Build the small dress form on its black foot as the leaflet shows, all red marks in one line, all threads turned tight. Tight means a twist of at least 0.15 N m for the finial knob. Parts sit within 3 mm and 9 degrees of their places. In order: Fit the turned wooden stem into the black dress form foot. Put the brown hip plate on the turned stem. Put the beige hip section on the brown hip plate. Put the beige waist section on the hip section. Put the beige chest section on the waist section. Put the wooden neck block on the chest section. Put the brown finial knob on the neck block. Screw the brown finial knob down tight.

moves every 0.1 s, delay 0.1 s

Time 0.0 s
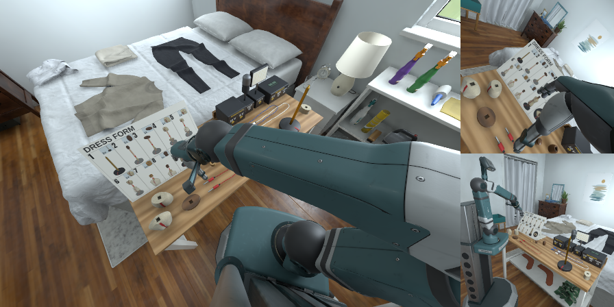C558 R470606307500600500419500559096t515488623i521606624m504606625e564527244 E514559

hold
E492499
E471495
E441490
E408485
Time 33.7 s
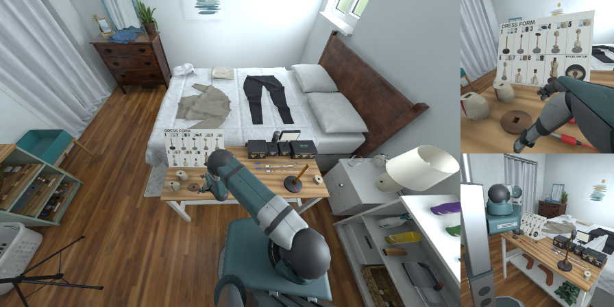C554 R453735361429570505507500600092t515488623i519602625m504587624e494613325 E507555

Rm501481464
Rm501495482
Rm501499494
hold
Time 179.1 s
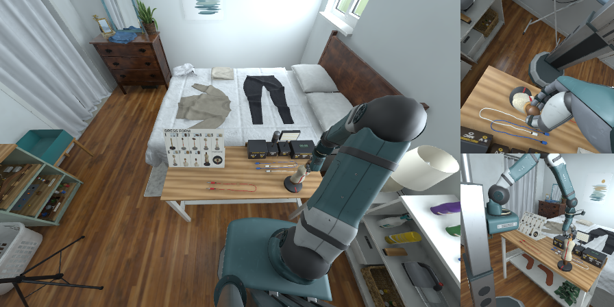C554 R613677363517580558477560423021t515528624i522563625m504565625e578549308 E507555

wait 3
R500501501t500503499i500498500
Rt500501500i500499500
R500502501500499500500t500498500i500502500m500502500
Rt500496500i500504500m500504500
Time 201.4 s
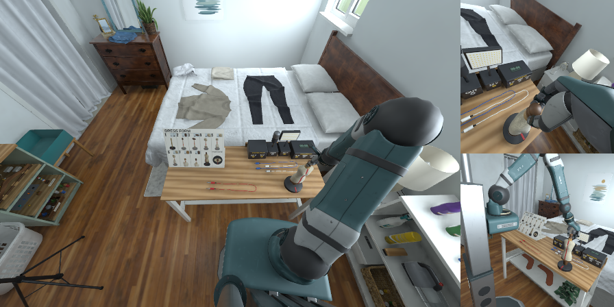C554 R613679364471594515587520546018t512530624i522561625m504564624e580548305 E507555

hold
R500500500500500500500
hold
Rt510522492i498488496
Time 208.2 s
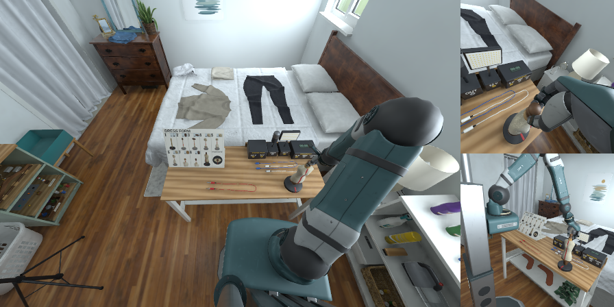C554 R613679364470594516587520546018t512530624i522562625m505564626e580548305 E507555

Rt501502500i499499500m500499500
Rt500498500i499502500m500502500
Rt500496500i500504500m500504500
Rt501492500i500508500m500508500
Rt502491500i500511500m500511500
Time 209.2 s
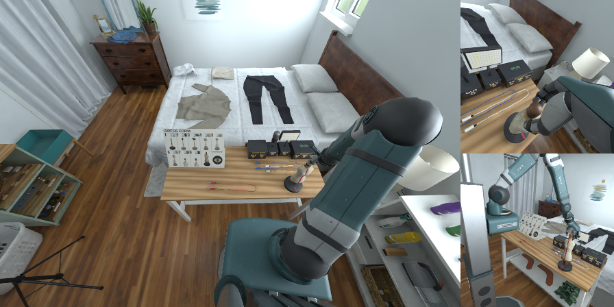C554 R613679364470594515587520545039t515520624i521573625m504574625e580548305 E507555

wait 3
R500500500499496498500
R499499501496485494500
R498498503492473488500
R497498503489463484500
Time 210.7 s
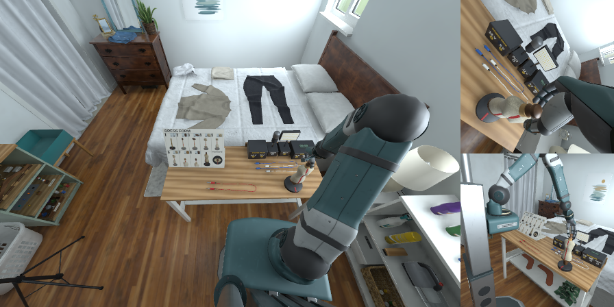C554 R613679365526594479506520598039t515520624i521573625m504574625e576548307 E507555

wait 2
Rt500502500m500499500
Rt501508499i500495499m500497499
R500500501t501502500i500499500m500499500
Rt501510498i500494499m500496499
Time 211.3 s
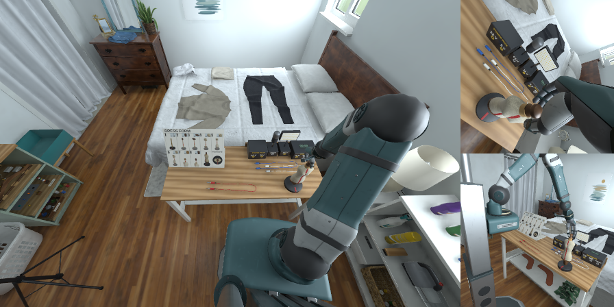C554 R612679365527594479506520598035t515522624i521572625m504573625e576548307 E507555

Rt500498501i500501501m500500501
hold
Rt499495501
hold
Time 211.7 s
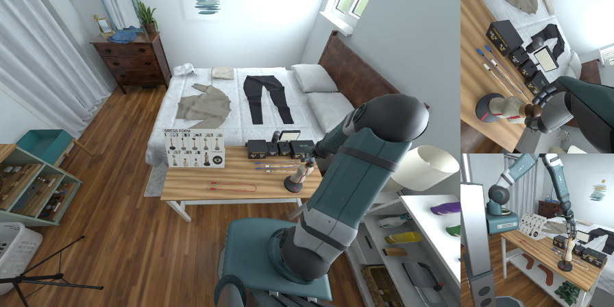C554 R612679365526594479506520598033t515523625i521571626m504572626e576548307 E507555

Rt500499500
Rt500511500i500490500m500489500
Rt500513500i500487500m500487500
Rt500510500i500490500m500490500
Rt501505498i500498498m500501498
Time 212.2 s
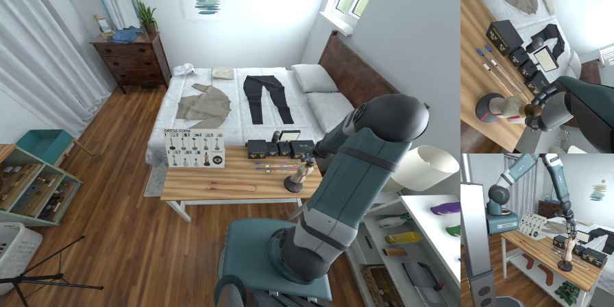C554 R612679365526594479506520598020t515528625i521564626m504563626e576548307 E507555

Rt501514495i499493496m500500497
Rt502523491i499488495m500496496
hold
Rt502523492i499487496m501493498
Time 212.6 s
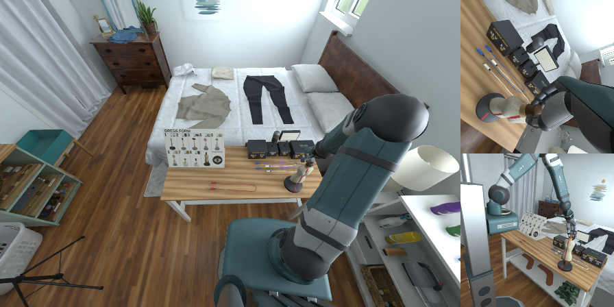C554 R612679365526594479506520598018t515530624i521563625m504564625e576548307 E507555

hold
R501501501500501501500
R502502501500505503500
R503501501501514508500
R504501501502522511500
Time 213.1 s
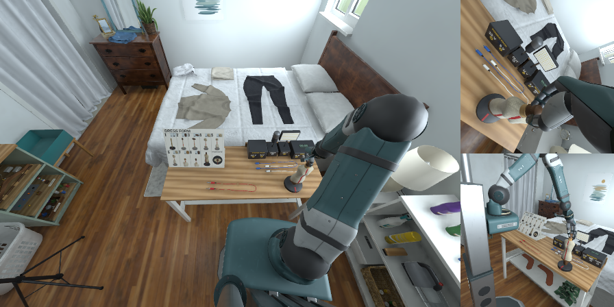C554 R612679365524595478509520598018t514530624i521562625m505563625e576548308 E507555

R505501500502525512500
R505501499503526512500t507524491i500490496m500494498
R505501499504527511500
R505501498505527511500
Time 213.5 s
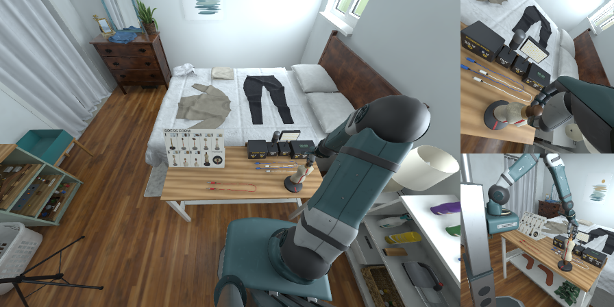C554 R612679365501598478538520590018t510529624i521560624m505563624e578549307 E507555

R504501497506527510500t510525491i499492497
R504501497507527510500
R504502496507527510500t514524492i499493498
R504502495508527510500
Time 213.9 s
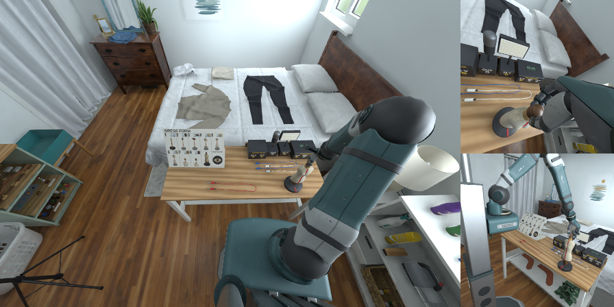C554 R613679365479598494570519569017t507530623i522559624m505565624e579548306 E507555

R503502495509526509500t516524492m499491498
R502502496508521507500t516524492i499492497m499489497
R502501498504512504500
hold
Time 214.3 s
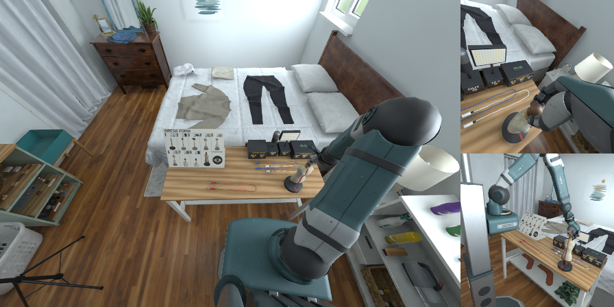C554 R613679365471594515586519547018t512531624i522561625m504566625e580548305 E507555

hold
hold
Rt511524491i498490496m500491497
R500500500500501501500t509519493
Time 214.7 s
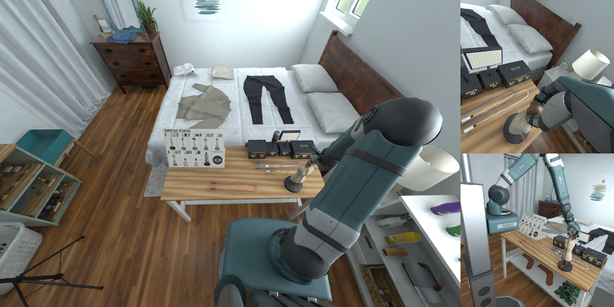C554 R613679365470594516587520546018t513530624i522561625m504565625e580548305 E507555

Rt509517495i498496499m501490496
Rt506501501i498511503m501485488
Rt501477503i496532503m502478470
R499500500t499466500i498538500m502479456
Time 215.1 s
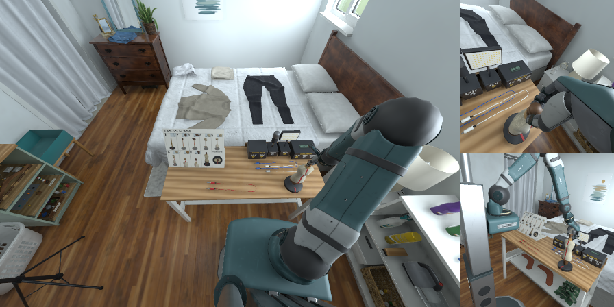C554 R613679365470594516587520545022t516528625i520567627m503562621e580548305 E507555

Rt499463497i496532495m502489462
Rm501497480
Rm501499494
Rm500500496
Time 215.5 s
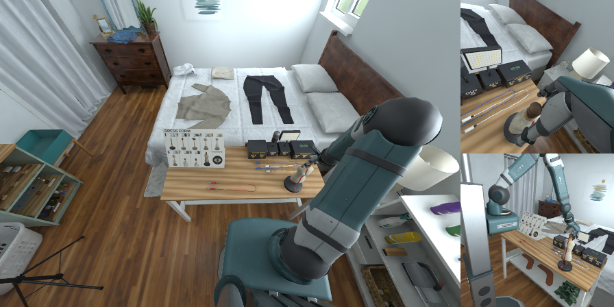C554 R613679365470594516587520545065t515492624i516600626m506544579e580548305 E507555

R501500500499500501500t500507501i500497500
R502497502490500507500t500516501i500489500
R504494503480500514500t500515501m500500499
R506495504474500518500t500512500
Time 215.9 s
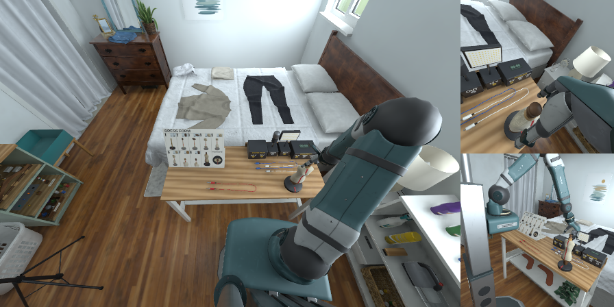C554 R614679365463593507585531542054t515499625i516592627m506544575e581549306 E507555

R505498504472500519500t500512500i500493499
R502499503481500513500t500513500i500489500
R500499501492500506500t500512500i500488500
Rt500499500i500496500
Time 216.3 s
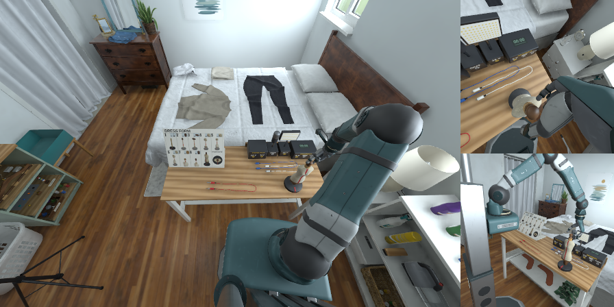C554 R614677365445581480576559529037t515512625i516584625m506544574e585557311 E507555

R499500498500500500500t500504499i500495499m500500499
Rt499500500i500497500m500500499
Rt500503500i500495500m500499500
R500500500t500500501i499500500m500500501
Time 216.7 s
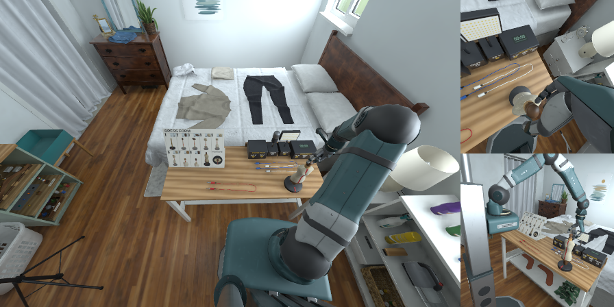C554 R614677365444580479575560528028t515517624i516576625m506544574e585557312 E507555

Rt501509499i501492499m500500499
Rt501519496i501483496m500500497
Rt500505500i500496501m500500501
Rt499501501i499499501m500500501
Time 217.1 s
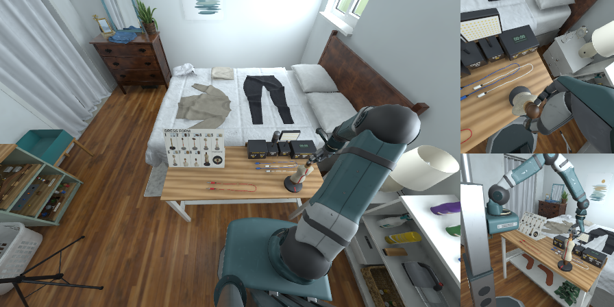C554 R614677365444580479575560528012t516528623i516566624m506543572e585557312 E507555

Rt500500501
Rt501510498i501490498m500500497
R500500500t501511497
Rt500505499i500494499m500500497
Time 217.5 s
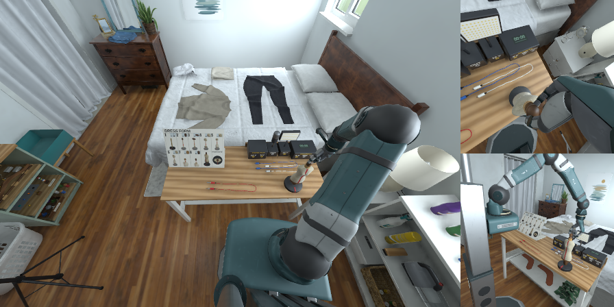C554 R614677365444580479575560528013t515528624i515567625m506543572e585557312 E507555

Rm500500497
hold
Rt500506499i501493499
Rt500508498i501492498
Rt501509498i502491498m500501498
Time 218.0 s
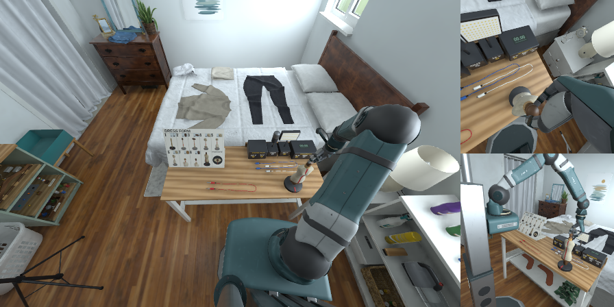C554 R614677365444580479575560528012t515528624i515566625m506544568e585557312 E507555

Rt501510498i502490497
Rt501511498i502489497m500501498
Rt501512497i501488497m500500498
Rt501513496i501487496m500500498
Rt501514496i502486496m500500498
Rt501515496i502485496
hold
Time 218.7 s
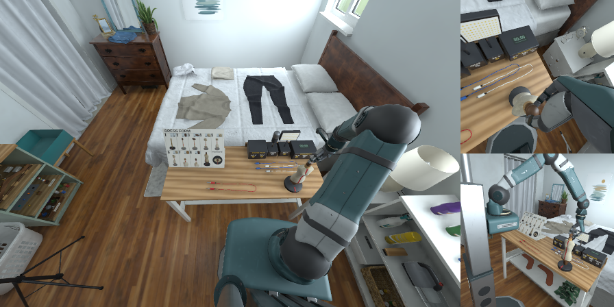C554 R614677365444580480575560528011t515529624i515565625m506544565e585557312 E507555

Rm500501498
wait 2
Rt501510497i502490497m500499502
Rt500497500i500503500m500499503
Rt498495500i501505500m500499504
Rt493497500i506504500m500500503
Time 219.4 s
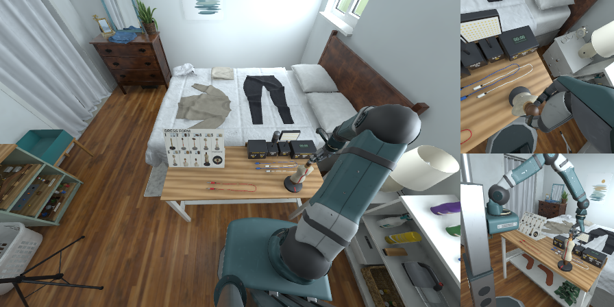C554 R614677365444580479575560528014t515527624i515567625m506544566e585557312 E507555

Rt488501500i512499500m500500503
Rt485506500i514494500
Rt489508500i510492500
Rt498510500i502490499m500500501
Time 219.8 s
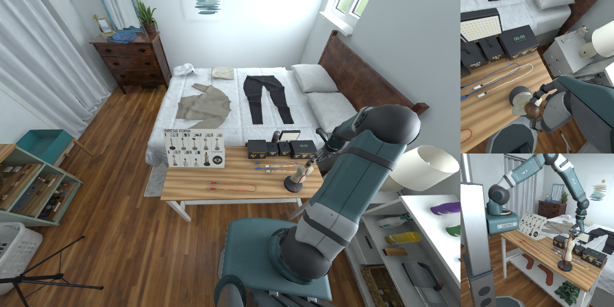C554 R614677365444580479575560528010t499529624i530564625m506544568e586557312 E507555

Rt508514499i495487497m500500501
Rt513516498i492484495
Rt514510499i493488496m500500501
hold
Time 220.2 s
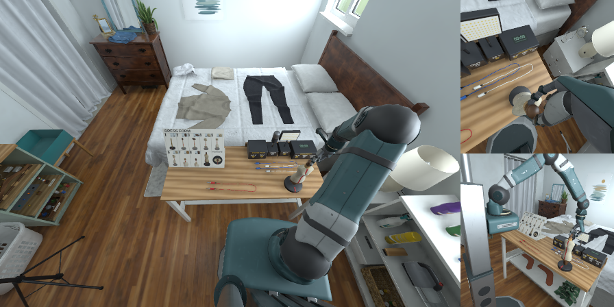C554 R614677365444580479575560528002t501535624i528560626m506544570e586557312 E507555

Rt514510498
Ri494488495m500500501
Rt515511497i493487495
Rt516512497
Rt517512496i494487494
Ri495487494
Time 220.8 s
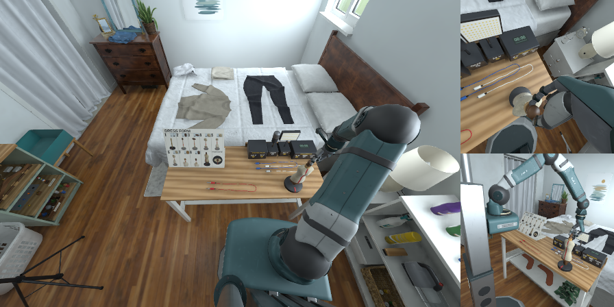C554 R614677365444580479575560528005t502533624i524561626m506544571e586557311 E507555

Rt515514496
Rt506497501i497503500
Rt504495501i499506500
Rt502494500
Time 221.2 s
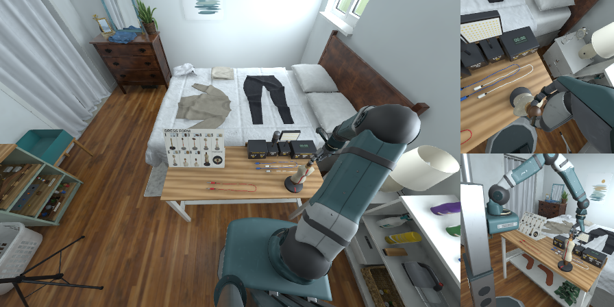C554 R614677365444580479575560528008t506531624i521563625m506544571e585557311 E507555

Rt497497500i502504500
Rt493501500i507499500
Rt490505500i509496500
Rt491507500i509494500
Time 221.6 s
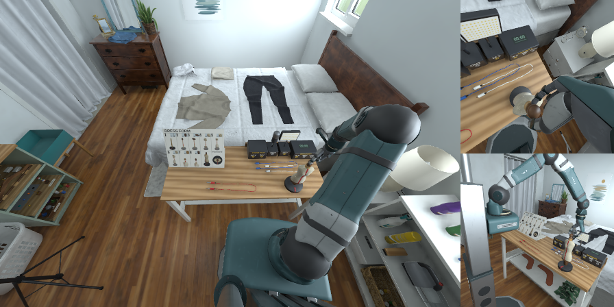C554 R614677365444580479575560528014t504527624i525567625m506544571e586557312 E507555

Rt497508500i503493500
Rt506511500i497489498
Rt512515498i492484495
Rt515511499i493487496
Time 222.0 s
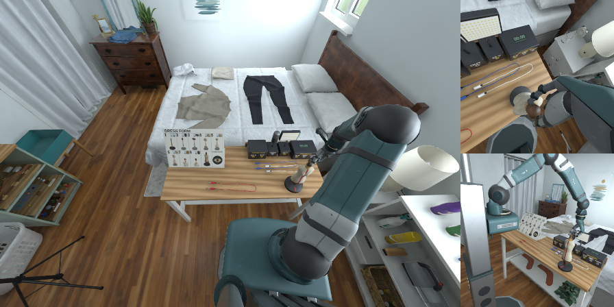C554 R614677365444580479575560528003t499534624i530560625m506544571e585557312 E507555

hold
Ri494489496
hold
Rt514511498i494488495
Ri494488495
Rt515511497
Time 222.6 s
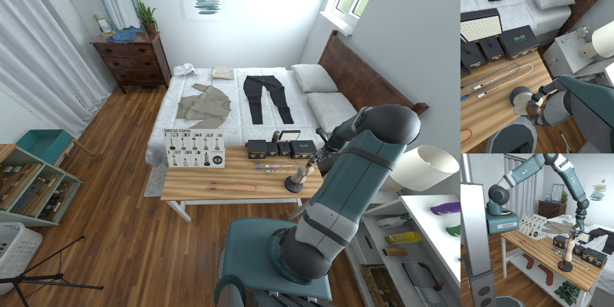C554 R614677365444580479575560528003t501534624i527559626m506544571e586557312 E507555

Rt515512497i495488495
Rt515513497i496488495
Rt502500500i499502500
Rt499498500i501504500
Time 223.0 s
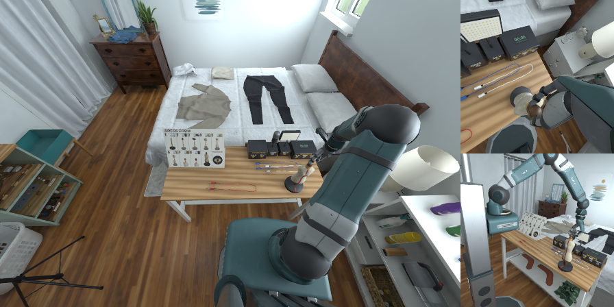C554 R614677365444580479575560528006t506532624i524561626m506544571e586557312 E507555

Rt497496500i502505500
Ri503503500
Rt496500500i504500500
Rt495503500i505498500
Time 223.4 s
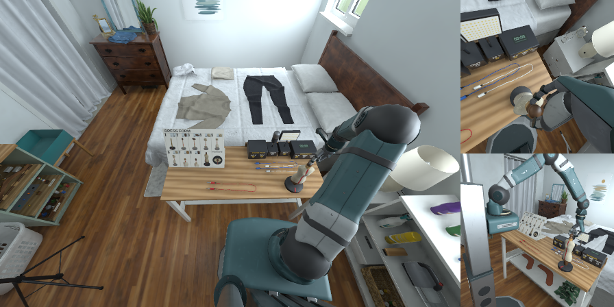C554 R614677365444580479575560528012t503528624i527566626m506544571e585557312 E507555

Rt495504500i505496500
Rt497505500i502495500
Rt503508499i497492498
Rt510513498i492487496
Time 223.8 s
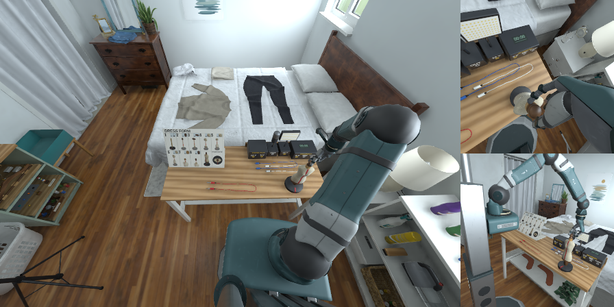C554 R614677365444580479575560528007t498531624i532562626m506544571e586557312 E507555

Rt513516498i491485495
Rt515510499i494489496
Ri495489496
hold
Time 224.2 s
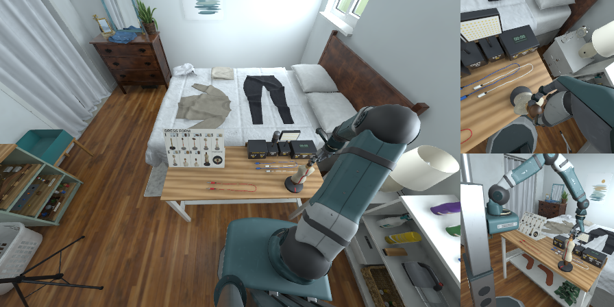C554 R614677365444580479575560528003t501534624i527559625m506544571e586557312 E507555

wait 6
Rt509513498
Rt503505499i499497498
Rt498498500i503504500
Rt499496500i503505500
Rt503494500i498507500
Rt509493500i492507500
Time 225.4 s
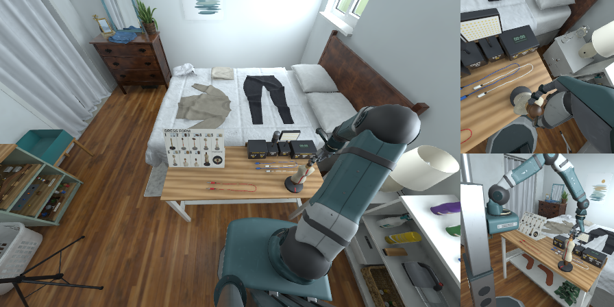C554 R614677365444580479575560528008t500531624i529564625m506544571e585557312 E507555

Rt513494500i487506500
Rt499500500i501500500
Rt501500500i499500500m500500501
Rt506498500i495500500m500499504
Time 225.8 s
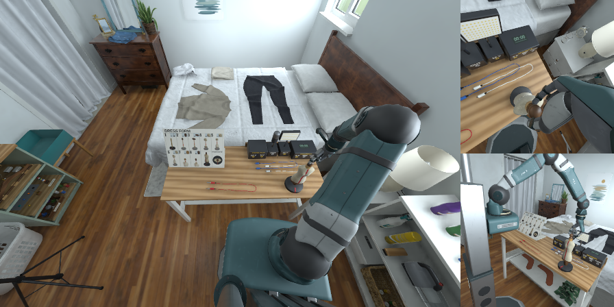C554 R614677365444580479575560528015t507526624i523569625m506544571e585557312 E507555

Rt509497500
R500500499502497498500t506494500i495504500
R499499498509489493500i497504500
R499497497516481486500i497504500
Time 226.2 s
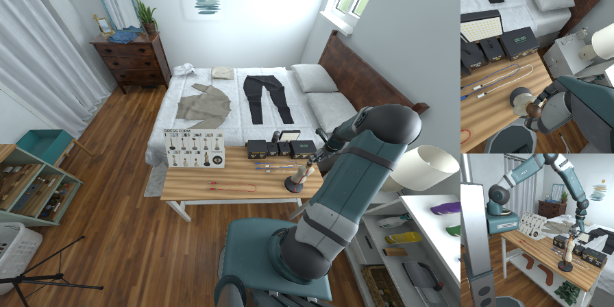C554 R614677365446582480575558532020t515523624i516572626m506543574e585557311 E507555

R498497497521473479500i498502500
R496497497522469473500i500499500
R495498497520472472500i501499500
R495498498515479476500
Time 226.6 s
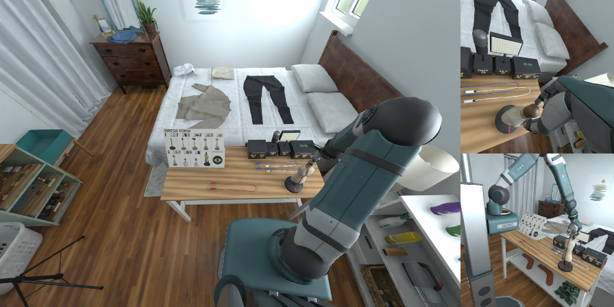C554 R615677364488599494564512576023t515521624i515574626m506543574e579547304 E507555

R497499500508489486500
hold
hold
R501500500500500500500
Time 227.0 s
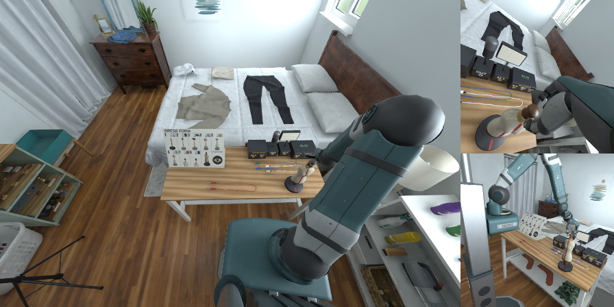C554 R614677364500600500556499583023t515521624i515573626m506543574e578546303 E507555

hold
R500500500
Rt500505500i500494500
hold
Rt500505500i500494500
Rt500504500i500493500
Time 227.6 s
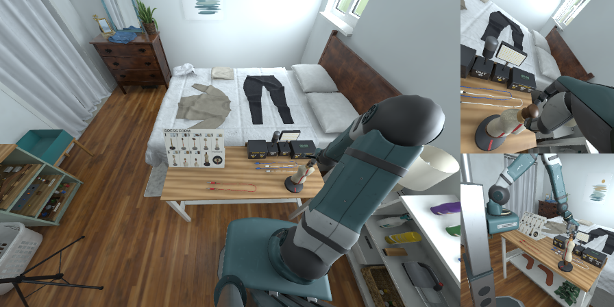C554 R614677364500600500556499583017t515524624i515569626m506543574e578546304 E507555

Rt500504500i500494500
Rt500504500i500498500
Rt500502500i500495499
Rt501507498i502489497m500500498
Rt501513496i503483495m500500497
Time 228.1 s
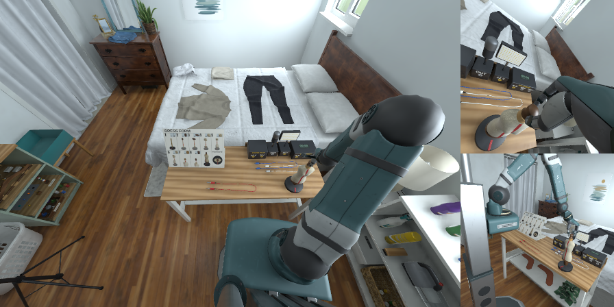C554 R614677364500600501556499583011t515528624i515564626m506543572e578546303 E507555

Rt501515495i503482494m500500497
Rt501516495i502482494m500500497
Rt501515496m500500497
Ri503482494m500500497
Rm500500497
hold
Rm500500497
hold
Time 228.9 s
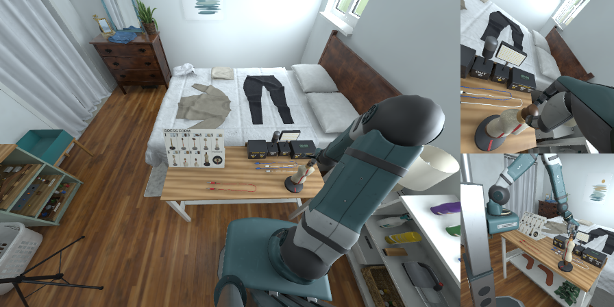C554 R614677364500600501556499583011t515528624i515564626m507543567e578546303 E507555

Rm500500497
hold
hold
Rm500501498
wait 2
Rt501513497i502488497m500500501
Rt500499500i500501500m500499503
Rt499495500i500505500m500499504
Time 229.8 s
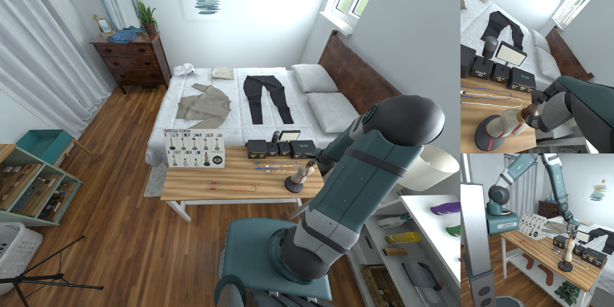C554 R614677364500600501556499583011t515528624i515565626m507544563e578546303 E507555

Rt495496500i505503500
Rt489500500i511499500m500500502
Rt485505500i514495500m500500502
Rt487507500i512493500m500500502
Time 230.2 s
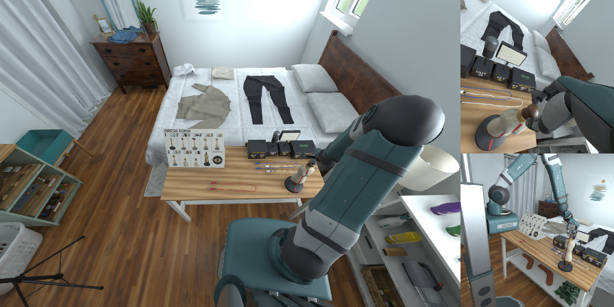C554 R614677364500600500556499583015t508525624i523567626m507543567e578546304 E507555

Rt496509500i505491499
Rt506513499i497487497m500500501
Rt512516498i491484495m500500501
Rt514510499
